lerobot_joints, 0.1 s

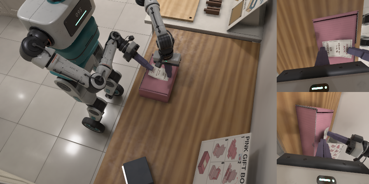R joints 48 -2 -97 96 -16 -113 3, 463 33 103, 89 -22 -41, 42 3 91, 0. L joints 81 7 -90 61 77 -82 -31, 573 33 94, 10 1 -99, -99 -7 -10, 0. Torso joints 384. Base. Camera 779 -613 1133, -27 41 -87, 92 39 -10
{"right_j1.pos": 48.3, "right_j2.pos": -2.4, "right_j3.pos": -97.3, "right_j4.pos": 96.2, "right_j5.pos": -15.7, "right_j6.pos": -112.8, "right_j7.pos": 3.3, "right_grip.pos": 0, "left_j1.pos": 81.0, "left_j2.pos": 7.3, "left_j3.pos": -89.9, "left_j4.pos": 61.3, "left_j5.pos": 77.5, "left_j6.pos": -81.9, "left_j7.pos": -31.2, "left_grip.pos": 0, "t1.pos": 384.4, "forward.pos": 0.0, "left.pos": 0.0, "turn_left.pos": 0.0}

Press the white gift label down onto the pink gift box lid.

{"right_j1.pos": 48.3, "right_j2.pos": -2.3, "right_j3.pos": -97.3, "right_j4.pos": 96.3, "right_j5.pos": -15.6, "right_j6.pos": -112.8, "right_j7.pos": 3.3, "right_grip.pos": 0, "left_j1.pos": 80.7, "left_j2.pos": 7.2, "left_j3.pos": -90.0, "left_j4.pos": 61.0, "left_j5.pos": 77.4, "left_j6.pos": -81.6, "left_j7.pos": -31.4, "left_grip.pos": 0, "t1.pos": 384.0, "forward.pos": 0.1, "left.pos": 0.0, "turn_left.pos": 0.0}
